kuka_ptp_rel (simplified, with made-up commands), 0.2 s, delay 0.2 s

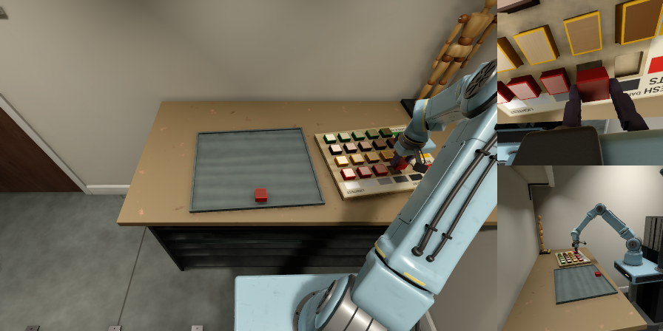R joints 41 41 10 97 -22 49 -46, 505 -306 65, 0 0 -100, 12 -99 0, 35. Torso joints 480. Base. Camera 16 183 662, 63 -1 -78, -2 -100 0

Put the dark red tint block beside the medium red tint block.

PTP_REL {A1 -0.14, A2 0.73, A3 -0.15, A4 0.27, A5 0.15, A6 -1.17, A7 0.53}
GRIP(25.1)
